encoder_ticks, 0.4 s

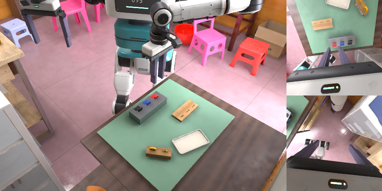R joints -24 129 40 108 -53 87 -141, 390 -296 270, 0 0 -100, 0 -100 0, 128. L joints 114 36 -104 109 -72 85 -53, 414 135 169, 1 0 -100, 84 -55 1, 32. Torso joints 303. Base. Camera 1078 211 728, -70 -14 -70, -19 98 0
1780,3520,2499,3282,1442,3042,444,128,3343,2463,869,3293,1228,3010,1440,32,303,0,0,2048

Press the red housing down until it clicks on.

1780,3519,2498,3283,1441,3040,445,128,3400,2429,900,3268,1301,3055,1455,80,304,0,0,2048
